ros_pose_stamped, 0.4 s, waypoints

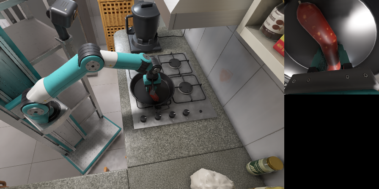R 571 372 53, 0 0 -100, -71 -71 0, 33. Camera 831 -125 795, -31 47 -83, 82 58 3
pose: {position: {x: 0.5715, y: 0.3718, z: 0.0530}, orientation: {x: 0.924, y: -0.384, z: 0.001, w: 0.001}}
gripper: {position: 0.0330}

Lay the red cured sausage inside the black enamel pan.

pose: {position: {x: 0.5715, y: 0.3720, z: 0.0509}, orientation: {x: 0.923, y: -0.384, z: 0.001, w: 0.000}}
gripper: {position: 0.0551}
